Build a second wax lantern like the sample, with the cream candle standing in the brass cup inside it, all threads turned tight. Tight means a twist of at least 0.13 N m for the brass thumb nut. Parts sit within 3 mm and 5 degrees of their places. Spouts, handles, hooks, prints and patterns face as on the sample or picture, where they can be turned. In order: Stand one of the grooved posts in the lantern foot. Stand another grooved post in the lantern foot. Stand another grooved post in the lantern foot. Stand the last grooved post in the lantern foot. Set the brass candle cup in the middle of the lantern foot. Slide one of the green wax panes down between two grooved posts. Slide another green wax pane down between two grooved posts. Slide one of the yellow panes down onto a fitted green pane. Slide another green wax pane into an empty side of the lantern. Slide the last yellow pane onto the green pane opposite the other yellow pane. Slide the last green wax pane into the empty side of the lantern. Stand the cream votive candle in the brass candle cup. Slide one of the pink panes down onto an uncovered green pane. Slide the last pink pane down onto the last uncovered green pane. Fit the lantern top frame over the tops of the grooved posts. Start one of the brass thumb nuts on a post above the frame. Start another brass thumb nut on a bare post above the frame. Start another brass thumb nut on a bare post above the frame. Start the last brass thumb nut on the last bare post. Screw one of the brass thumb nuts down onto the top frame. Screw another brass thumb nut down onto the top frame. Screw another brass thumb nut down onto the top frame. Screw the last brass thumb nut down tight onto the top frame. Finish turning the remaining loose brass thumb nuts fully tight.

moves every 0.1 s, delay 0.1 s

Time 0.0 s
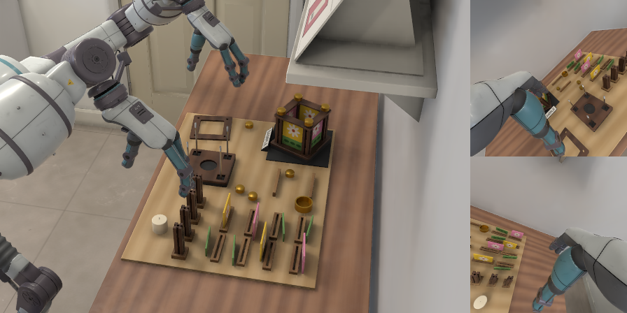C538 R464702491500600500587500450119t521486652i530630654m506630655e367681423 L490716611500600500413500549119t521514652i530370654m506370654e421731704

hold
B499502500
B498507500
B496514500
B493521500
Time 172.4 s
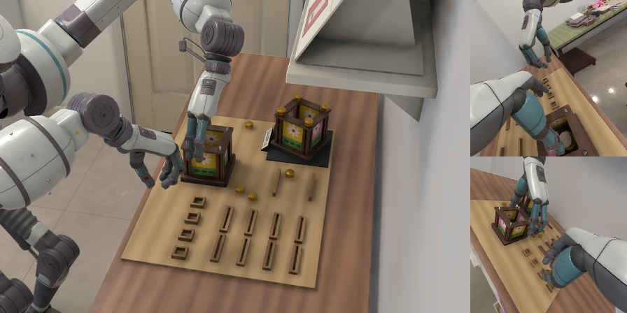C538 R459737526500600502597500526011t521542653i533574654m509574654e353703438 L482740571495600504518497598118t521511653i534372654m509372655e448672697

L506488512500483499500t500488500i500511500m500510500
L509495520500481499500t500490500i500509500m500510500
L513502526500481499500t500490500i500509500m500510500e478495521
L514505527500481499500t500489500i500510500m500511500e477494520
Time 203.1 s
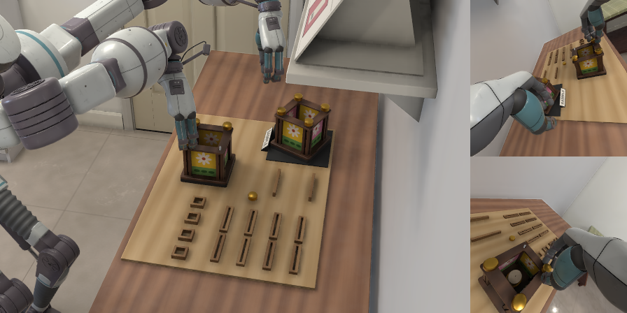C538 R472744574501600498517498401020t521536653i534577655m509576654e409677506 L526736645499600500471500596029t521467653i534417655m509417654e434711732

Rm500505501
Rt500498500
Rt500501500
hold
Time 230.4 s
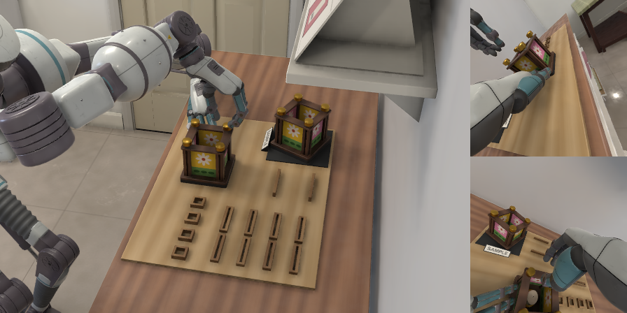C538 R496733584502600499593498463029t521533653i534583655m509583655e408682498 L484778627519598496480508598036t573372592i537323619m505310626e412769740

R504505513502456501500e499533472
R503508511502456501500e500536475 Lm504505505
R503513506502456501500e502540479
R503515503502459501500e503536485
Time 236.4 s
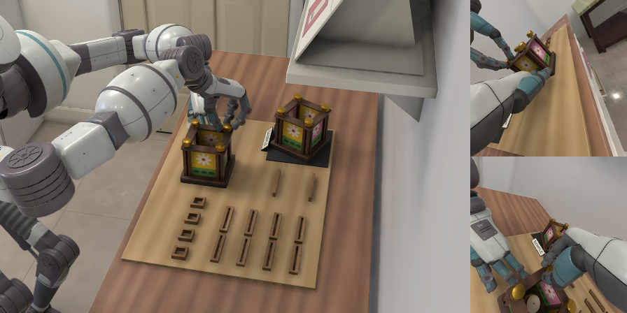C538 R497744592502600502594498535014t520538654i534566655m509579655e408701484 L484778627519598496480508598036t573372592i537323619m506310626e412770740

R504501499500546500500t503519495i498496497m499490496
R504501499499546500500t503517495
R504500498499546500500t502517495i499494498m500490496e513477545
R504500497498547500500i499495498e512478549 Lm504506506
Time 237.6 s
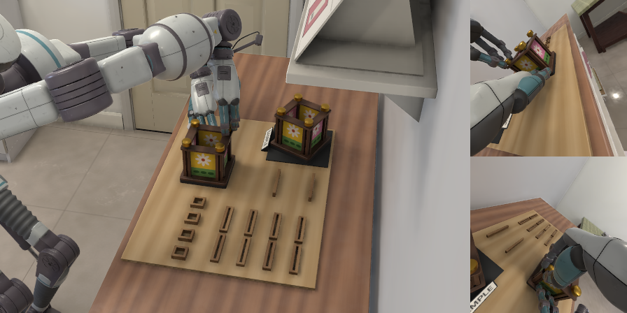C538 R499744590501600498491498400010t518541653i533563653m510580655e420684538 L485778627519598496480508598036t573372592i538322618m507310625e413769740

R498500497500517500500t507517495m498487495 Li501503504
Rm499486494
Li500504505m502508509
Lm502509509
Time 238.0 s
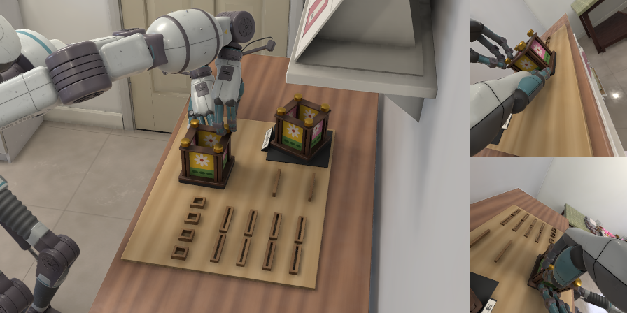C538 R499744590501600497470498405008t519542653i532562652m509580655e418680548 L485778626519598496480508598037t573372592i538322618m507309624e413769740

Rt504512497m499489496 Lm502509509
Rt500504499m499496499
Rt499499500m499500500 Li500504505
Ri500501500m500501500 Lm502509509
Rt500499500i500502500 Lm501509510
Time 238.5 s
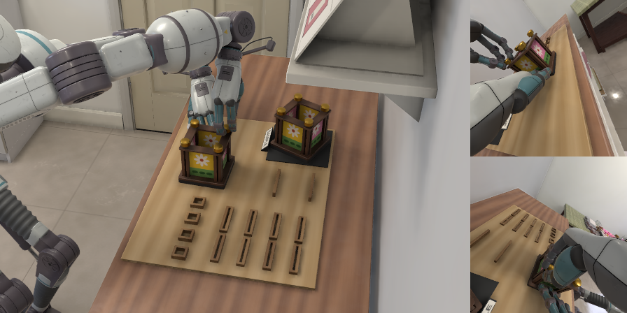C538 R499744589501600497470497405010t519541653i532562652m509581656e418680548 L485778626519598496480508598036t573372592i538322619m507310625e413768740

Rm500501499 Li500504504
Rt500497500i500505501m500503500 Li500503504
Rt501494500i501514502m500506500 Li500504504
Rt501494500i502522502m500505499 Li500504504
Rt501496500i501523502m500501499
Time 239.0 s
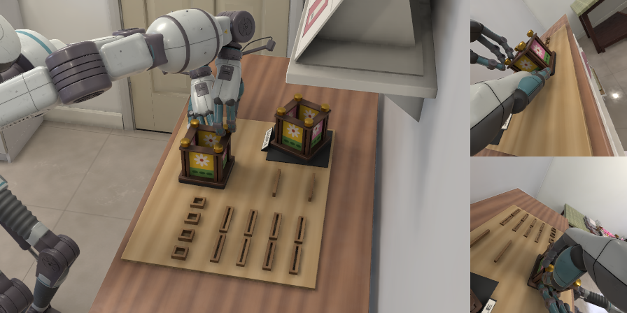C538 R499744590501600497470497405021t520536653i533569652m509586655e418680549 L485778626519598496481508598036t573372592i537322619m506310625e413768740

Rm500498499
Rt501500500i500501501m500497500 Li502504504m503509510
Rt501500500i500496501m500497500
Ri500495500 Li502504505
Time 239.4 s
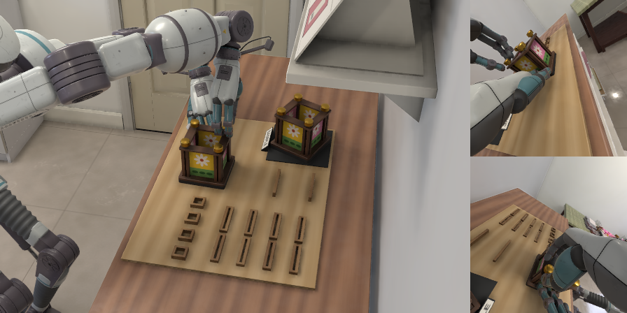C538 R498744590501600497471498404031t521534653i534586655m509585654e418680548 L484778626519598496480507598036t573372592i537322619m506310625e413768740

Rm500498500 Li502505505m503509509
R501501500i500499500
Li502504505
Li502505506m503509510
hold
Li502505505
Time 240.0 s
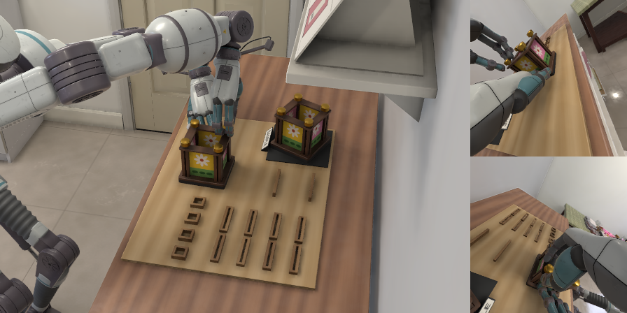C538 R498744590501600497471498404028t521534653i534582655m509582654e418680548 L484778626519598496480507598036t573372592i537323619m506310625e413768740

R501500500 Lm502509509
R501492500e495491504
R501483500500498500500e493486504 L500507501
R500481501500484501500e495490488 L500502501508501502500m502509509
R498484500500469501500e499499463 L500496500508502502500
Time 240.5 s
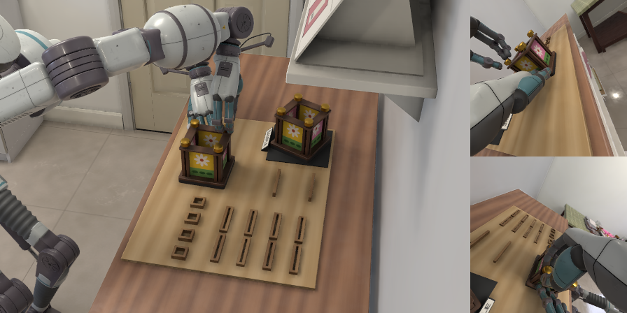C538 R498740590501600498472498404028t521534653i534582655m509582654e417677549 L484778626519598496480508598035t573372592i538323619m506310626e413768740

R495488499500462500500e497499451 L501493500507503501500i501504505
R490490500501460500500e494498447 L502492500
R485495503501459500500e492501446 L502498500504502501500
R482497503501459500500 L502504499i499498498
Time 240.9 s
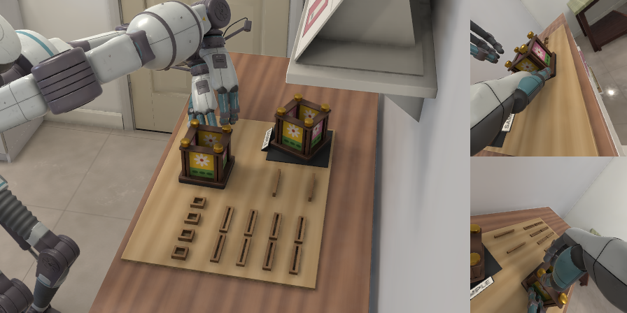C538 R496734590501600498523498403028t521534653i534582655m509582654e415676531 L485775626518598500482503598031t573372592i539327624m507315631e416762740

R482500502501460500500 L501509499i499496496m501503502
R482500502501460500500e484500449 L501512499i499498497m501502502
R482501502501459501500e484505450 L500515499i499499498m501502502
R482501502501459501500e485511451 L500515498i500498498
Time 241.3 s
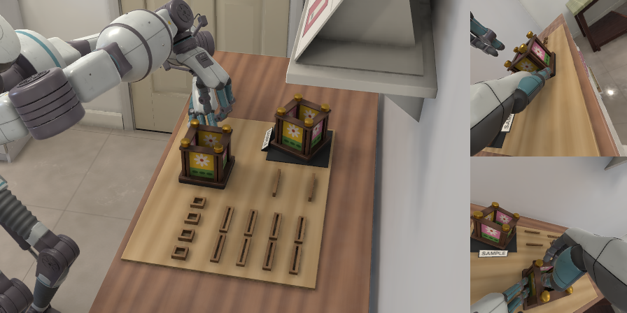C538 R488733592502600499575497434028t521534653i534582655m509582654e410676510 L485776626518598499483504599033t573372592i537324621m507314629e416762740

R483503502502460501500e486518452 L501513498i500499498m501503503
R484503502502460501500e487523454 Li501499499
R486506501502459501500e490530458 L501509497m502504505
R490508500502459502500e493535463 Li502500500
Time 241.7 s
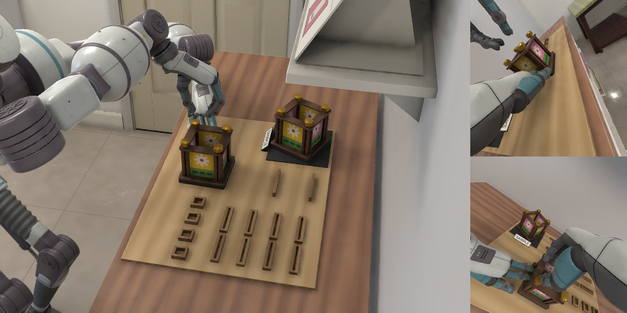C538 R480733593502600500599498489028t521534653i534582655m509582654e404682491 L485778626519598496483508598035t573372592i536322618m506312626e414767740

R494513499502460502500e495533471
R499515499502464501500e497529479 Lm503503504
R501511499502478501500 Li502500500
R502506499502492502500 Lm503502503
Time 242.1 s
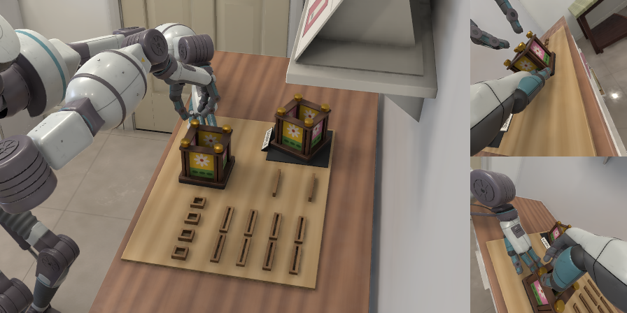C538 R476737594502600501589498546028t521534653i534582655m509582654e402694478 L485778626519598495483508598035t573372592i537323619m506311627e413767740

Li503500500
hold
Li503500501m502503503
Lm502502503
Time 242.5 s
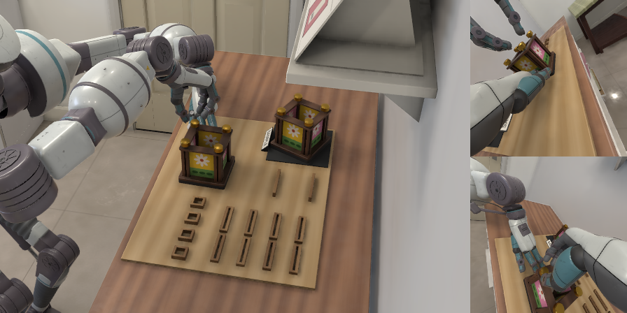C538 R476738594500600502585498552028t521534653i534582655m509582654e402697477 L485778626519598495483508598036t573372592i537322618m506310625e414767740

R502502498500500500500 Li503501501m502503504
Li503503503m502502503
Li503502502m502503504
Li503500500m502504504
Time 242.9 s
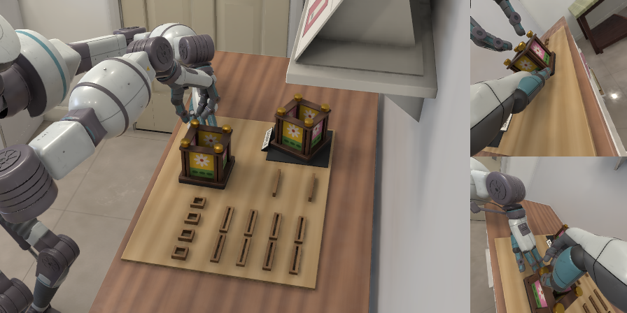C538 R476738594500600502585498552028t521534653i534582655m509582654e402697476 L485778626519598495483508598036t573372592i537322619m506310625e414767740

Li503501500m502503503
Li503500500
R502504498 Li503501501m502503503
R502509498
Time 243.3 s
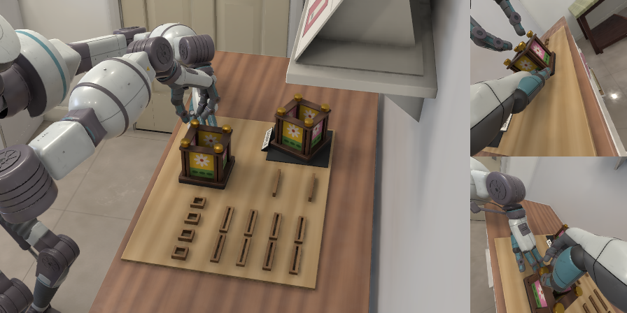C538 R476738594500600502585498552028t521534653i534582655m509582654e402697476 L485778626519598495483508598036t573372592i537322619m506310625e414767740

R502513498499501501500 Lm502504504
R502514498 Li504501501
R503511500500500500500
R505506501 Lm501504505
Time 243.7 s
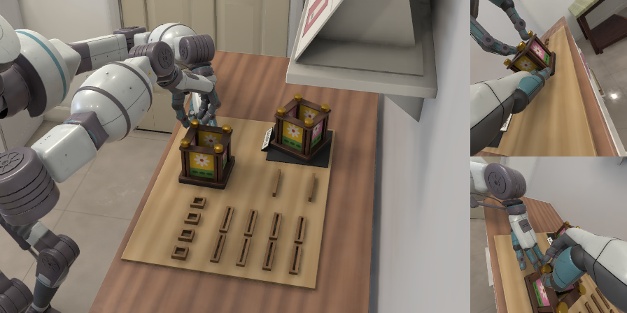C538 R477743594500600501586500551028t521534653i534582655m509582654e402699477 L485778626518598495483508598036t573372592i537322619m507310625e414767740

R505502505
R503501512 Li504502502
R504501516e508496513 Lm501505505
R509501515e509496515
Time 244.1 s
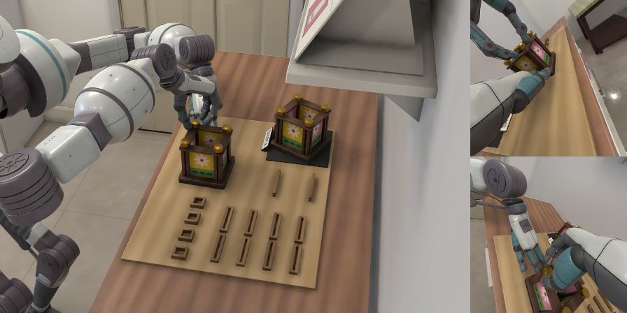C538 R478744596500600502586499551032t520530654i534582655m509582654e404700479 L485778626518598495483508598036t573372592i537323619m506310625e414767740

R516501510t501507499e508498513
R520501503t499508499
R520501494t497509499 Li505501501
R517501486t494507499 Lm501505506
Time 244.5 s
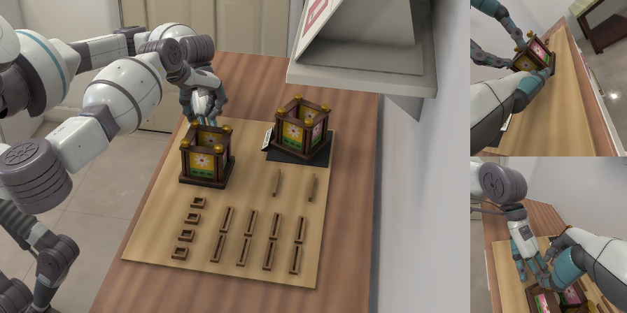C538 R482744602500600501586500551031t527531654i534582655m509582654e408699484 L485778626518598495483508598036t573372592i537322619m506310625e414767740

R509501481t493502499
R501501480t494498500 Li504502502
R493501483t496495500 Lm501506507
R487501488t498493501 Li504502502
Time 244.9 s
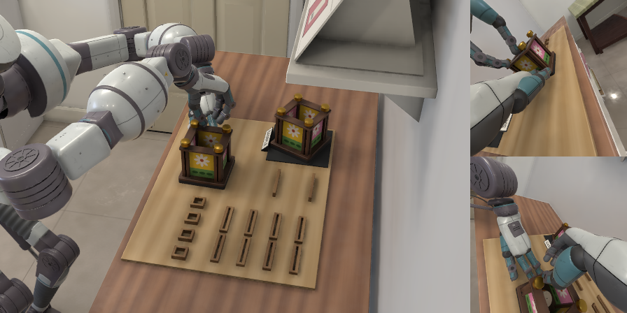C538 R486744596500600502586499551021t520541652i534582655m509582654e407701481 L485778626518598495483508598036t573372592i538323619m507310625e414767740

R485501495t500494501e492495491 Li504502503
R484501503t502494501
R487501511t504495501 Lm500505506
R494502516t505497501
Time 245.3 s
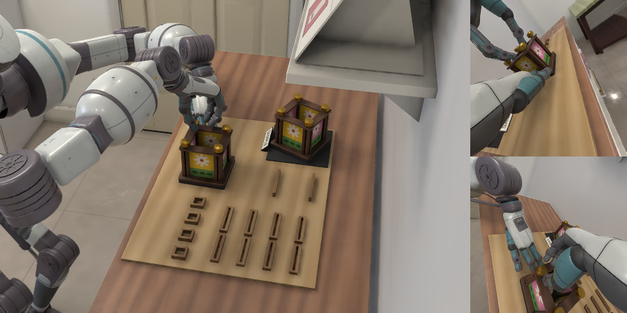C538 R480744593500600502586499551028t516534653i534582655m509582654e403700477 L485778626519598495483508598035t573372592i537323620m507311626e414767740

R502501517t505500501 Li505501501
R510501515t505503500 Lm501504505
R516501510t503505500 Li505501500m501504504
R520501503t501508499 Lm501505505
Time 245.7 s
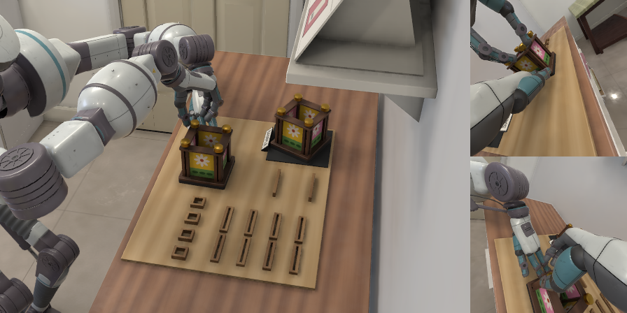C538 R479744600500600501586499552036t522526654i534582655m509582654e406700482 L485778626518598495483508598036t573372592i537323620m506310626e414767740

R520501494t498508499e503501504 Li505501501
R517501486t495508498e499503497 Li505502502
R511501481t493503499e495503491
R502502479t493498500
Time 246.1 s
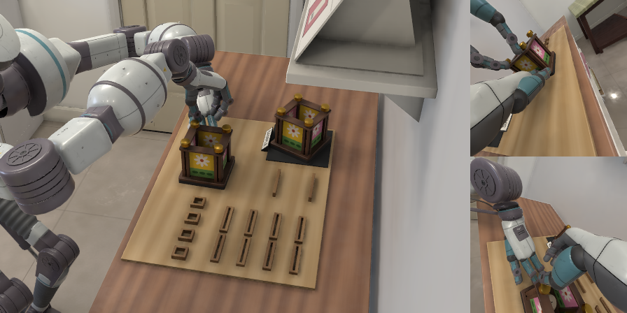C538 R485744600500600502586499551024t527538653i534582655m509582654e408700484 L485778626518598496483508598036t573372592i538322618m507309625e414766740

R494502482t494494501 Li504502503m500506507
R487502487t496492501 Li504503504
R484502495t498491502 Li504502503m500506506
R484501503t501492502 Lm500506506
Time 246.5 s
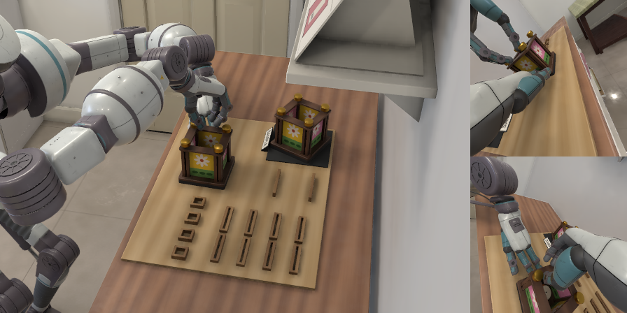C538 R483744593500600502586499551023t518539652i534582655m509582654e404701478 L485778626519598495483508598036t573372592i538323620m507310626e414767740

R488501511t503494501
R494501516t505497501e504492509 Li505502502
R501501519t505500500 Lm500505506
R508501520t505503500
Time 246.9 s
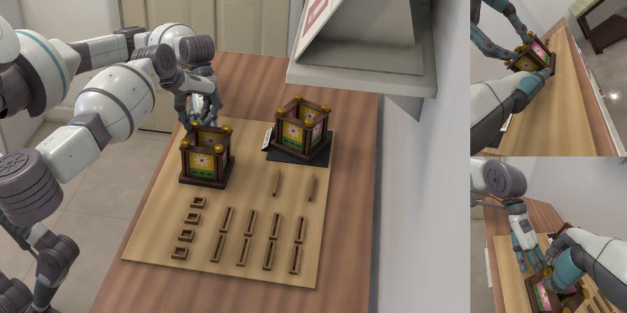C538 R478744596500600502586499551034t518528654i534582655m509582654e404700479 L485778626518598495483508598035t573372592i537323620m506311626e414767740

R515501515t503506499 Li505502501
R523501505t502506499 Li505502501
R524501494t500504500 Li505501501m500506506
R520501483t499502500
